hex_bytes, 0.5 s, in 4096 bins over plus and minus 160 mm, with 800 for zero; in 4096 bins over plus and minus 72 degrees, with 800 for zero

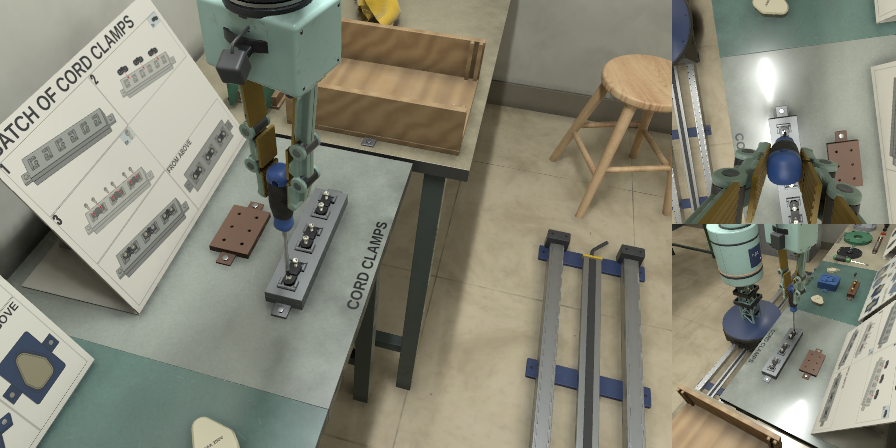R -64 512 575, 0 100 1, -84 0 54, 32. Camera 726, 0 71 70, 100 0 0

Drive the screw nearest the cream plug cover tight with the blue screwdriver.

80E7F28607FE805AAAFFF
